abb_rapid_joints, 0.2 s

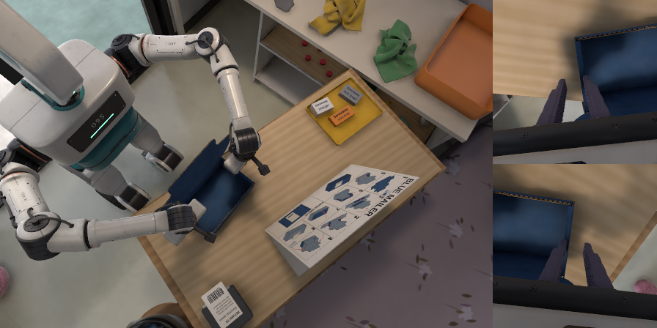R joints 118 13 -119 69 -53 84 50, 524 -83 100, -6 2 -100, -7 -100 -1, 32. L joints 115 24 -115 70 -62 89 36, 540 174 101, -6 1 -100, -7 -100 -1, 32. Torso joints 210. Base. Camera 698 -98 1113, -13 27 -95, 82 57 5
T_ROB_R: MoveAbsJ [118.0,12.6,-118.9,68.5,-52.8,83.5,49.9], vmax, fine, tool0;
T_ROB_R: g_MoveTo 32.3;
T_ROB_L: MoveAbsJ [115.4,23.8,-115.0,69.9,-61.8,88.9,35.7], vmax, fine, tool0;
T_ROB_L: g_MoveTo 32.0;
Set_torso [209.8];
Set_base [0.0,0.0,0.0];

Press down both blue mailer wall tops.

T_ROB_R: MoveAbsJ [116.5,12.1,-119.6,68.1,-53.2,83.0,49.6], vmax, fine, tool0;
T_ROB_L: MoveAbsJ [113.9,23.3,-115.5,69.3,-62.3,88.1,35.5], vmax, fine, tool0;
Set_torso [208.5];
